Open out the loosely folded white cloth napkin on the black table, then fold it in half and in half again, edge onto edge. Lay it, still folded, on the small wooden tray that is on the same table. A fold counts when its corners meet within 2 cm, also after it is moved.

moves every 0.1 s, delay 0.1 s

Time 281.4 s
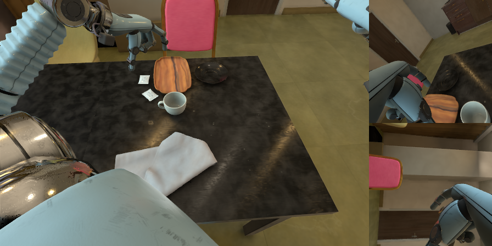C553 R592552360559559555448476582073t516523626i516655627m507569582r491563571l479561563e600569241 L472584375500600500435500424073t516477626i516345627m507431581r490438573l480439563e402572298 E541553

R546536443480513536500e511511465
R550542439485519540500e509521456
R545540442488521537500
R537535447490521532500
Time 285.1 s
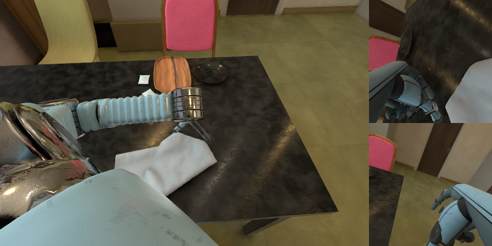C553 R624586301475597507527500596073t516523626i516655627m507569582r491563571l479561563e604580201 L495633347449585488464466413014t517438627i517386627m507430581r491437572l479439562e429587315 E541553

L500513498i500499500r499500500
L500518497
L500520497
L501518498
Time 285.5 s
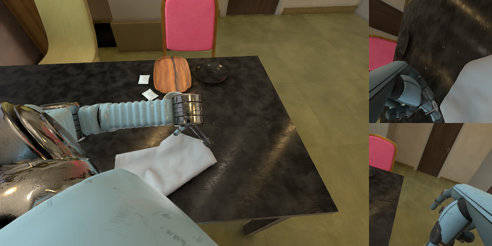C553 R624586301475597507527500596073t516523626i516655627m507569582r491563571l479561563e604580201 L495639346449585488464466413013t517438627i516386627m507430582r490437572l479439562e429589313 E541553

L501513498
L500507499
hold
hold
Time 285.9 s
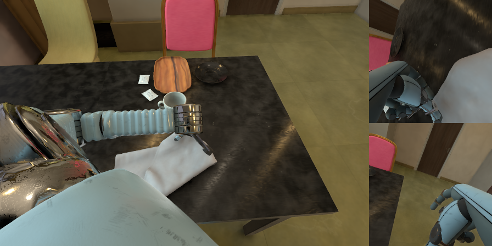C553 R624586301475597507527500596073t516523626i516655627m507569582r491563571l479561563e604580201 L495644345449585488464466413013t517438627i516386627m507430582r490437572l479439562e429590312 E541553

hold
L500500500
L500502500
L500504500
L500504500
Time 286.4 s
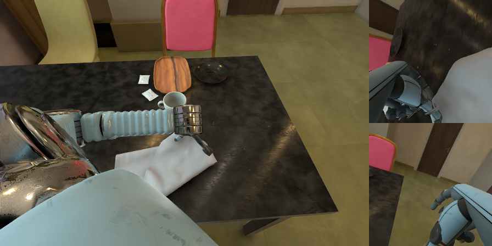C553 R624586301475597507527500596073t516523626i516655627m507569582r491563571l479561563e604580201 L495645345449585488464466413013t517438627i516386627m507430582r490437572l479439562e429591311 E541553

L499503500
L499503500
L500503500
L500503499
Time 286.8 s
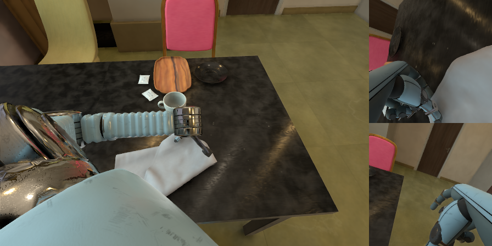C553 R624586301475597507527500596073t516523626i516655627m507569582r491563571l479561563e604580201 L495646346449585488464466413013t517438627i516386627m507430582r490437572l479439562e429591311 E541553

L500503499
L500503500
L500503500
L500503500
